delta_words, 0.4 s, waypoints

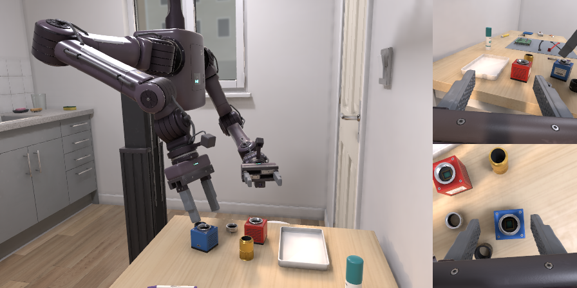R -34 303 723, 33 92 -22, -56 0 -83, 64. L 128 305 928, 3 0 -100, -100 0 -3, 74. Camera 1187, -1 20 98, 100 3 0

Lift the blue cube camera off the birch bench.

R left 6 down 1 near 1 tipaway 0 L right 1 tipaway 0
